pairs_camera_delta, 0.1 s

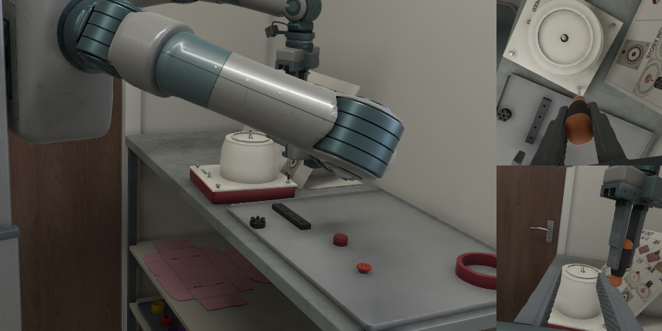R 76 -74 1519, -42 -23 88, 91 -7 42, 50. L 108 -114 1645, -6 96 28, 54 -21 81, 29. Base. Camera 554, 5 -96 -28

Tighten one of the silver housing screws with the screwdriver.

R: position x=+0 y=+0 z=+0 | L: position x=+0 y=+0 z=+1 rotation rx=+2.2 ry=-36.8 rz=-11.1 grip=-10 | base forward=+0 left=+0 turn_left=+0.0
